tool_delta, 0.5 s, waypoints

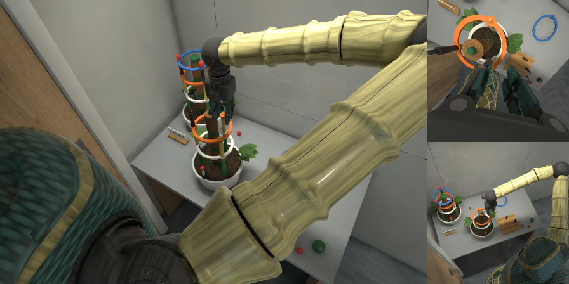R -29 613 624, -1 100 0, 91 1 -41, 32. Base. Camera 1051, -8 77 64, 100 10 0

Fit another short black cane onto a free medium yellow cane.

R497646625500500500500 B500500500
